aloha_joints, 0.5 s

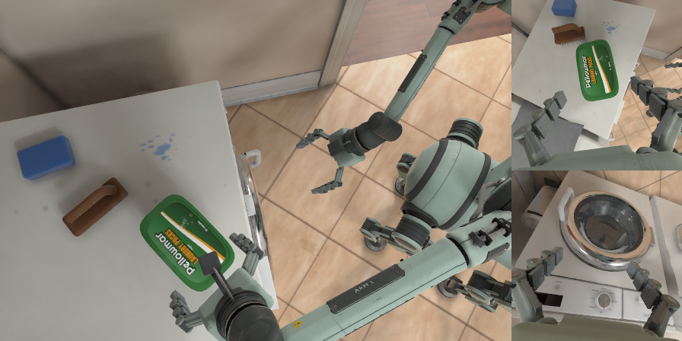R joints 97 -1 -113 92 -124 41 -114, 549 240 710, 42 49 -76, -76 65 0, 116. L joints 145 13 119 66 58 77 -78, 588 574 1059, 55 -12 -83, -21 -98 0, 116. Torso joints 241. Camera 510 546 1730, 14 -22 -97, -84 -54 0
[2.530, 0.230, 2.081, 1.146, 1.004, 1.345, -1.361, 1.00, 1.684, -0.010, -1.979, 1.607, -2.158, 0.716, -1.997, 1.00, 0.241]

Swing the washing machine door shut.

done
